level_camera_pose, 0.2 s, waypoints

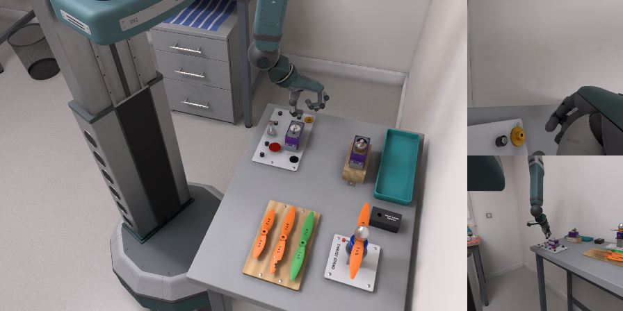R 158 801 853, 9 97 -24, 96 -2 27, 17, tips 17 24 107, 17 70 108, 6 43 74. Base. Camera 844, -5 75 66, 100 6 0
R540700463509597476596498527017t500500500i500500500m500500500 B500500500

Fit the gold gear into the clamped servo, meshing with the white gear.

R541704466510596475595498530017
